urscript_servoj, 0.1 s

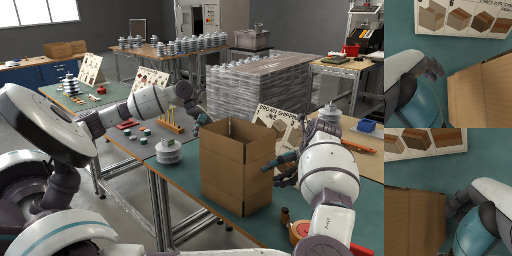R joints 123 44 -74 80 108 -88 72, 812 -152 188, -50 67 -54, 64 -13 -75, 74, tips 21 11 153, 34 105 155, 9 106 154. L joints 122 48 -71 82 108 -85 60, 808 186 203, -49 -63 -60, -77 0 64, 119, tips 24 26 145, 30 -140 147, 6 -141 148. Torso joints 289. Base. Camera 26 -706 796, 57 72 -41, 77 -64 -5
servoj([2.1476, 0.7684, -1.2910, 1.3952, 1.8865, -1.5358, 1.2627]) # right
rq_move(97) # right
set_thumb([0.021, 0.011, 0.153]) # right
set_index([0.034, 0.105, 0.155]) # right
set_middle([0.009, 0.106, 0.154]) # right
servoj([2.1259, 0.8389, -1.2386, 1.4349, 1.8794, -1.4793, 1.0510]) # left
rq_move(0) # left
set_thumb([0.024, 0.026, 0.145]) # left
set_index([0.030, -0.140, 0.147]) # left
set_middle([0.006, -0.141, 0.148]) # left
set_torso([0.289])
set_base([0.000, 0.000, 0.0000])

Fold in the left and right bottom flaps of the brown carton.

servoj([2.1665, 0.8000, -1.2906, 1.4658, 1.8117, -1.4821, 1.3084]) # right
rq_move(92) # right
set_thumb([0.021, 0.010, 0.153]) # right
set_index([0.034, 0.106, 0.155]) # right
servoj([2.1139, 0.8759, -1.1917, 1.4926, 1.8459, -1.4003, 0.9447]) # left
set_thumb([0.022, 0.024, 0.146]) # left
set_base([0.000, 0.000, -0.0001])
